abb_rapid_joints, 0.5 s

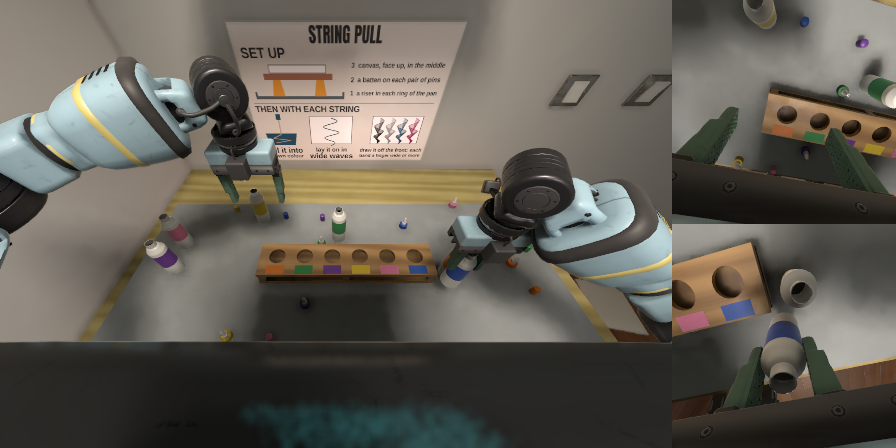R joints 60 51 -41 129 76 -115 64, 356 -259 1007, 0 0 -100, -1 -100 0, 38. L joints 105 36 -82 98 -88 98 -118, 482 169 1074, 0 0 -100, 0 -100 0, 90. Torso joints 489. Base. Head 0 50. Camera 128 0 1407, 64 0 -77, 0 -100 0
T_ROB_R: MoveAbsJ [60.2,50.8,-40.7,129.5,76.0,-115.4,64.3], vmax, fine, tool0;
T_ROB_R: g_MoveTo 38.0;
T_ROB_L: MoveAbsJ [104.8,36.0,-81.8,98.2,-88.3,98.3,-117.7], vmax, fine, tool0;
T_ROB_L: g_MoveTo 90.0;
Set_torso [488.9];
Set_base [0.0,0.0,0.0];
Set_head [0.1,50.4];

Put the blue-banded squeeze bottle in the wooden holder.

T_ROB_R: MoveAbsJ [79.8,42.9,-61.5,114.0,77.7,-106.7,65.4], vmax, fine, tool0;
T_ROB_R: g_MoveTo 33.2;
T_ROB_L: MoveAbsJ [102.4,32.6,-84.1,73.5,-93.5,94.0,-139.3], vmax, fine, tool0;
T_ROB_L: g_MoveTo 78.0;
